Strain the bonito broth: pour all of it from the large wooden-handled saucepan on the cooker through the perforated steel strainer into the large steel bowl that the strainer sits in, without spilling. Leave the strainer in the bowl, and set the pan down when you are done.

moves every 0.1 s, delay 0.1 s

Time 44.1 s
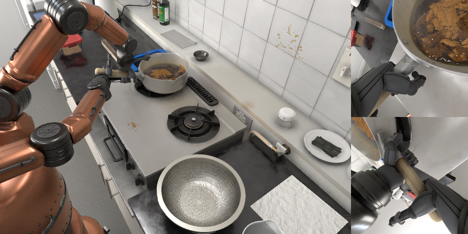C543 R427657498498457590482589542080t521494604i518589604m503584606r489586603e415643371 L448684490511587452538452421000t539468577i516470562m505468558r492474556e420582442

Rt510541495m500482498r498481500 Lm497498493
Rt504543488m500482496r499482498
Rt500541480i500499500m501483495r501482497 Lm498499491
Rt495535474i500498500m501484493r502483495 Lm500500490
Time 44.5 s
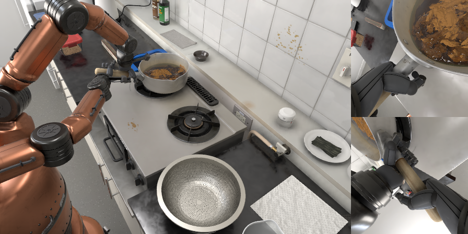C543 R427657498498457590482589542023t536540599i518589604m503560604r488561603e415643371 L448684490511587452538452421000t539468577i516470562m503468558r492474556e420582442

Rt495524477i500487503m501485492r502484494 Lm502500490
Ri501481503m500485491r502484493
R499500499t500503497i502481502m500487490r502485491
Rt497506491i502481501m500488490r502486490
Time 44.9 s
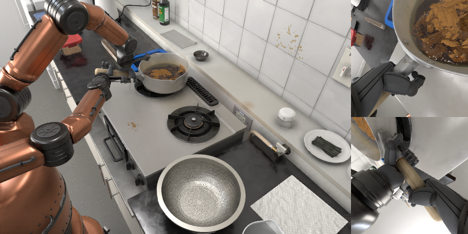C543 R426657498498457590482589542000t533565579i519573607m504540593r490539595e414643371 L448684490511587453538452421000t539467577i516470562m504469558r492474556e420582442

Rt494510485i502481499m501489489r502488489
Rt493513478i502481497m500490488r502489488 L499497503501498500500
Rt491514479i501481496m500492487r501490488 L498497503
Rt489515481i499482495m500493487r501492487
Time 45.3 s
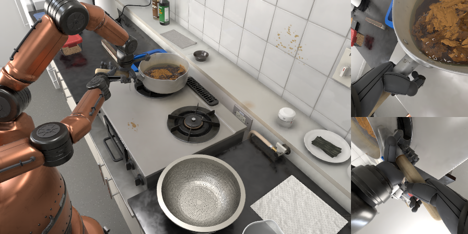C543 R426656498497456590484589543000t539565575i522558606m504529581r493526583e414643371 L448684490511588453538453421000t539467577i516470562m504469558r492474556e420582441

Rt485517480i496483494m500496489r500495489
Rt482518479i495484493m500499491r500498492
hold
Lm501497496
